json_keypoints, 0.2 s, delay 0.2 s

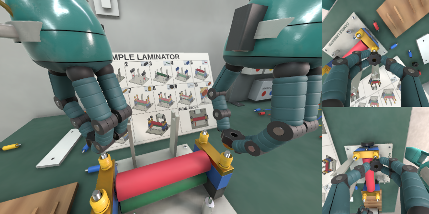R 325 -105 168, 0 1 -100, -95 -30 0, 19, tips 0 -19 145, 12 16 146, -12 19 146. L 324 93 165, 2 1 -100, 45 89 2, 19, tips 0 19 145, 12 -18 146, -12 -18 147. Base. Head 0 26. Camera 200 0 267, 90 0 -44, 0 -100 0
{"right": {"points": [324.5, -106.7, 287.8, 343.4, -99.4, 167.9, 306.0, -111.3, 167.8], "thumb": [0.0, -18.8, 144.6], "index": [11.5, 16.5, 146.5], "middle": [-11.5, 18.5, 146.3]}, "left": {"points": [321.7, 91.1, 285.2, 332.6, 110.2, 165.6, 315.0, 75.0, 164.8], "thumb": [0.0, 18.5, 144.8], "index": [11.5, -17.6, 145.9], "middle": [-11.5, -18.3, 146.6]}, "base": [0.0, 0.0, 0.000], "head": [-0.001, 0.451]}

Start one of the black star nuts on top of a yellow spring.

{"right": {"points": [326.5, -108.9, 281.0, 338.4, -103.8, 161.1, 314.9, -111.3, 161.0], "thumb": [0.0, 0.2, 136.4], "index": [11.5, 2.2, 141.1], "middle": [-11.5, 2.5, 140.4]}, "left": {"points": [321.8, 92.1, 277.1, 329.3, 103.4, 157.3, 318.3, 81.4, 157.0], "thumb": [0.0, -1.0, 136.5], "index": [11.5, -3.0, 140.6], "middle": [-11.5, -1.4, 140.6]}, "base": [0.1, -0.1, 0.000], "head": [-0.002, 0.451]}
